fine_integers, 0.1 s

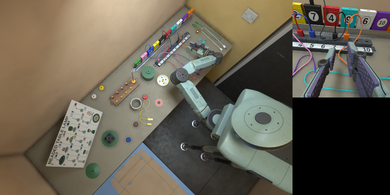R 591 -496 94, 87 -24 -43, -23 -97 8, 23. Base. Camera 552 328 1440, 10 -21 -97, -87 -49 1
59056,-49579,9356,25036,-2272,15557,2325,0,0,0

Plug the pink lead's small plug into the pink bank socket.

56739,-47097,9356,26556,-2308,13503,2326,1,-6,1
